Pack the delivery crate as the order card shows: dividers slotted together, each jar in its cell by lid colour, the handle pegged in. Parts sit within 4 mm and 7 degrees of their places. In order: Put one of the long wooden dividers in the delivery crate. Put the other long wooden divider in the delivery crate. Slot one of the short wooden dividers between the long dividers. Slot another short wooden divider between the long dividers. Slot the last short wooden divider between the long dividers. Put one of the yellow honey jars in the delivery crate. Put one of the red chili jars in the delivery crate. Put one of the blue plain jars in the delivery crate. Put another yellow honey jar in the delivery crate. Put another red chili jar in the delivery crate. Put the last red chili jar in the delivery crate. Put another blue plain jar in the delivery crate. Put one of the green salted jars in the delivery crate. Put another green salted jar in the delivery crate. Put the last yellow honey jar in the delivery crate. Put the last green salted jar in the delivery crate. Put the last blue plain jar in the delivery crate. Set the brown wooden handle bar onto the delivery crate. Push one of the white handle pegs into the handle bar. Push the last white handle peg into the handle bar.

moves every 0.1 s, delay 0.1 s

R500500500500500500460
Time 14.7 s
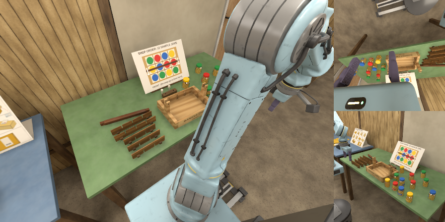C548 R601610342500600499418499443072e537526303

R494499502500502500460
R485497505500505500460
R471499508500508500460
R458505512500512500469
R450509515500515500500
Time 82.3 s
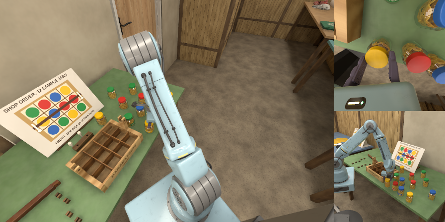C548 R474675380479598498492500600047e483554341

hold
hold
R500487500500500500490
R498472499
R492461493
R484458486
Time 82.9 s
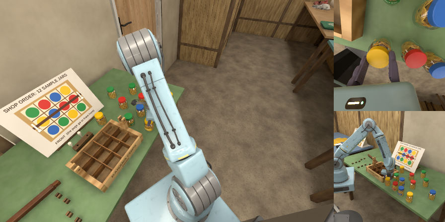C548 R474667380479598498492500600046e482548334

R474469475500495500500
R465482467500490500500
R460492463500489500500
R459495462500490500500
R460497462499490500500
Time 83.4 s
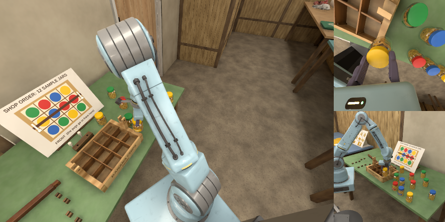C548 R457655364480598495479500598046e478540317

R459497462499491501500
R459497462500491501500
R460497462500491500500
R459497462500490500500
R459497461500490500500
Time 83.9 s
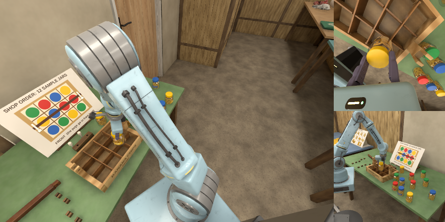C548 R435653343481598492462500592046e470539304

R459497462500491500500
R459497462500491500500
R460497463500491501500
R465498467500492501500
R477506479500495500500
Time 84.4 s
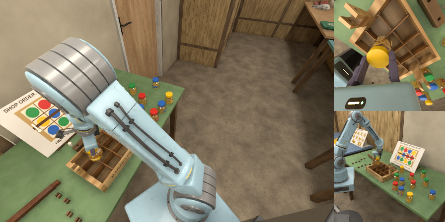C548 R413652323482598489446500584046e462541292

R489513489499497500500
R495511496
R499505499
hold
hold
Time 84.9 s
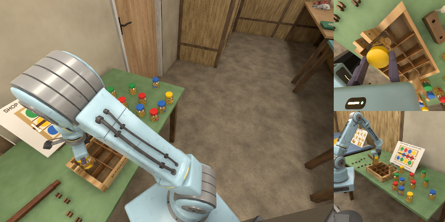C548 R408656319483598487443501582046e459544292

hold
R501507501501500500500
R502513501
R501515501
R501514501
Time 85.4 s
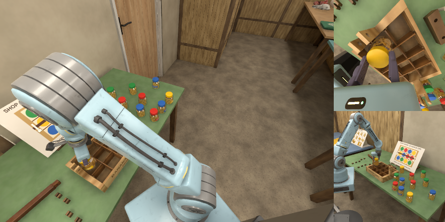C548 R408661319483598488443500582046e457546294

R500517500
R500520500
R500522500
R501520500
R501515500
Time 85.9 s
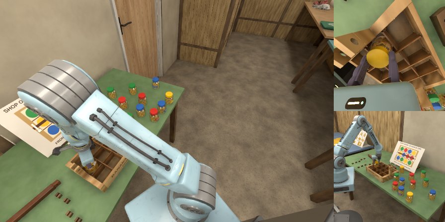C548 R408671319483598488443500582046e452552299

R500508500
R500504500
R500502500
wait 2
R500502500501500500510
hold
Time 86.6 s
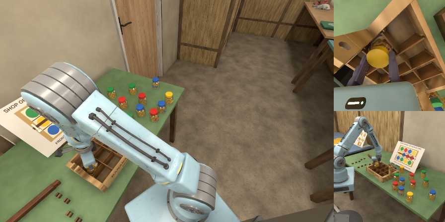C548 R408673319483598488443500582046e451553299

R500502500500500500500
hold
hold
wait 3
R499500500
hold
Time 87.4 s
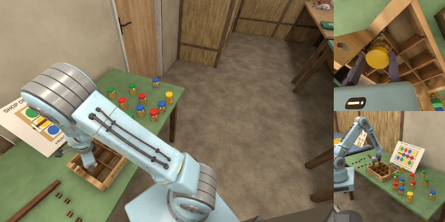C548 R408674319483598488443500582056e450553300

R500500499
hold
hold
R499498501
R498495502
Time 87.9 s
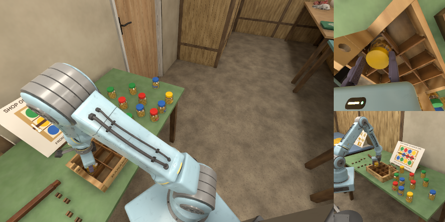C548 R408674319483598488443500582056e450553300

R499485502
R502475503
R510468512501497499500
R519466523502494499500
R528474533502492498500
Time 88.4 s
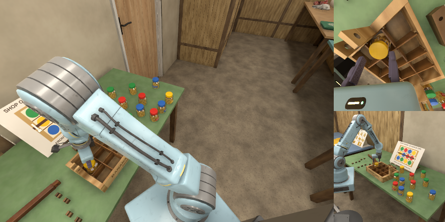C548 R411662323484598489440499580056e458545297

R533483539502491498500
R535488542502491498500
R536489541503490498500
R536491541503490498500
R536493542503490497500
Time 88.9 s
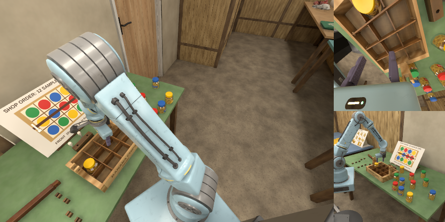C548 R427653341488599490429498570056e467541305

R535497542503490497500
R536500542503490498500
R536504542502491498500
R536507542503491498500
R535511542503490497500
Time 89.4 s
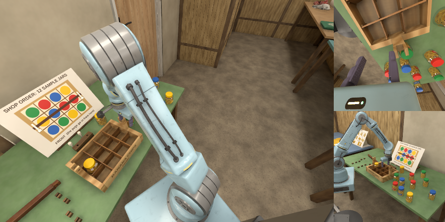C548 R446652364493600493417498555056e474542317

R535513541503490497500
R535515540503491498500
R534515539503491498500
R533515539503491498500
R529516535502492498500
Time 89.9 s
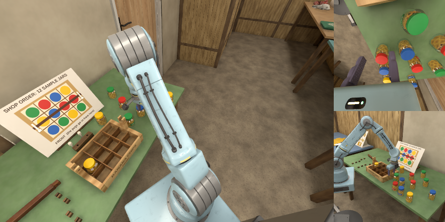C548 R466659386498600497408499539056e480549333

R520517523502495499500
R509518510
R502512502501499500500
R501506501
hold
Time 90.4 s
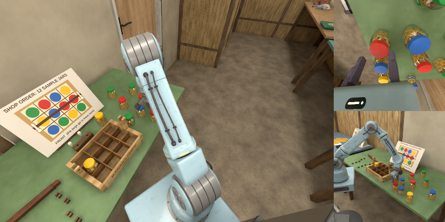C548 R475668397500600500405500530056e483556343

hold
hold
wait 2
R500506500499500499500
R500513501
R500516501
